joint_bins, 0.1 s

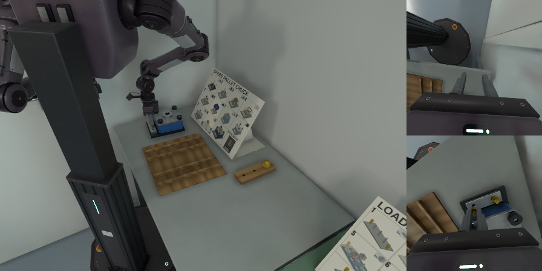R joints 51 13 -104 78 -59 -32 -138, 338 -15 826, 1 -1 -100, 95 31 0, 11. L joints -43 0 4 130 -34 -86 -14, 228 202 940, 0 0 -100, 70 71 0, 37. Torso joints 924. Base. Camera -671 -554 1590, 76 21 -61, 24 -97 -2

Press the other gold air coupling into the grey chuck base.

127 127 127 124 131 129 126 0 128 128 128 128 128 128 128 85 128 128 128 128
